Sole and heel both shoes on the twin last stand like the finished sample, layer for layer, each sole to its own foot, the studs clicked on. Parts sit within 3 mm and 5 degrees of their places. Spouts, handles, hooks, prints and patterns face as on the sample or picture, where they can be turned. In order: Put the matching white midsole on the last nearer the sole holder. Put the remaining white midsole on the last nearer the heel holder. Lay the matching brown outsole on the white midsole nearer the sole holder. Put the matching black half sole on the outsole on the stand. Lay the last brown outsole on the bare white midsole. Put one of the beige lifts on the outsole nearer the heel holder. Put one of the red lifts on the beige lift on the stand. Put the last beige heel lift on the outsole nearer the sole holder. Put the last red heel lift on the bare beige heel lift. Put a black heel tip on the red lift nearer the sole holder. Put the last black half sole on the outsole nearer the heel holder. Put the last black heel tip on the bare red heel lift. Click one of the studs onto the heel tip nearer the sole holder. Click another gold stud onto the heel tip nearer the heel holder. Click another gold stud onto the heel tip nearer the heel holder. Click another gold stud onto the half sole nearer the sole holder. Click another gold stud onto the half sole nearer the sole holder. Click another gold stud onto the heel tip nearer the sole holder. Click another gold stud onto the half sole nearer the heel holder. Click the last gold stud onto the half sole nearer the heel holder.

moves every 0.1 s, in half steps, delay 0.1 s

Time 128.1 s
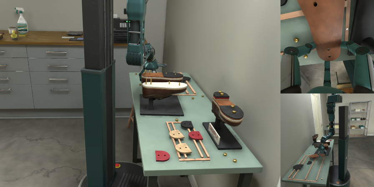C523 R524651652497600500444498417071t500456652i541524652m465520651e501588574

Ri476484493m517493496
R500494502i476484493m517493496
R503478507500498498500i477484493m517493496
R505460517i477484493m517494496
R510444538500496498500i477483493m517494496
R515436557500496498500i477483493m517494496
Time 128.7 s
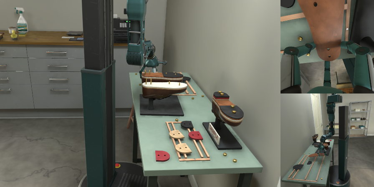C523 R525645655497600500445499417071t500456652i541524652m465520651e502588575

R516432572500496498500i477483493m517494496
R517432578500496498500i477483493m517494496
R519434578498496498500t501516496i477483493m517495496
R520434576500496498500t501516496i477483493m517495496
R520432576t501516496i477483493m517495496
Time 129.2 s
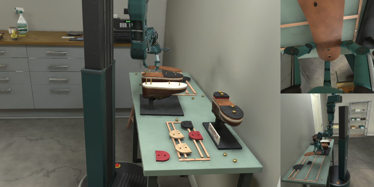C523 R529629672499600500448499415071t500456652i541524652m465520651e506586594

R520432576500498498500t501516496i477483493m517495496
R519432578t501516496i477483493m517495496
R518432576500498498500t501516496i477482492m516496496
R518430576t501516496i477482492m516496496
R518432574500498498500t501516496i477482493m516496497
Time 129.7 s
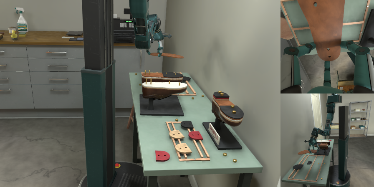C523 R535610694500600500450500414071t500456652i541524652m465520651e511576616

R516434572500496498500t501516496i478483493m516496497
R514440561t501516496i478482493m516496497
R510452548t501516496i478482493m516496497
R507470530t501516496i477482493m516497497
R504486515t501516496i478482493m516497497
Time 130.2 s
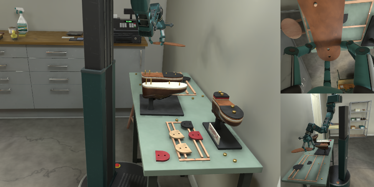C523 R539595710500600500451500413071t500456652i541524652m465520652e516562634

Rt501516496i478482493m516497497
Rt501516496i478482493m516497497
R500498498t501516496i478482493m515497497
R500502498t501516496i478482493m515498497
R500514500t501516496i478482493m515498497e500514498
